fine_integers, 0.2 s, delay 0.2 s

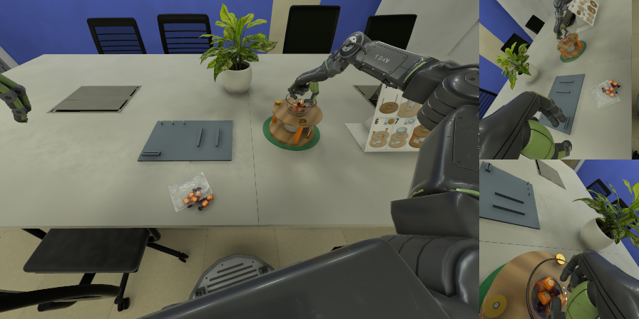R 599 -413 158, -1 0 -100, 80 61 0, 16, tips 17 25 107, 17 68 108, 6 44 73, -10 41 62, -22 39 58. L 425 312 340, 0 0 -100, -48 88 0, 29, tips 15 -25 125, 24 -68 125, 7 -69 125, -10 -40 66, -21 -39 59. Base. Head -16 50. Camera 96 -21 506, 61 -17 -77, -27 -96 0
59865,-41350,15786,-13914,-28083,26,1551,1730,2543,10675,1709,6831,10760,619,4356,7268,-1026,4096,6219,-2178,3896,5814,42463,31217,33963,-7780,30417,50,2853,1477,-2498,12473,2370,-6841,12527,660,-6861,12477,-966,-4013,6570,-2107,-3871,5921,0,0,0,-2721,8791

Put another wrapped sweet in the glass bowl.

59034,-39776,19057,-12853,-28581,20,1406,1752,2564,10672,1708,6724,10759,618,4338,7399,-1023,4097,6515,-2074,3914,5962,42456,31212,33969,-7784,30431,55,2902,1466,-2507,12473,2367,-6838,12528,658,-6865,12473,-972,-4010,6500,-2055,-3903,5845,-2,-1,2,-2715,8791
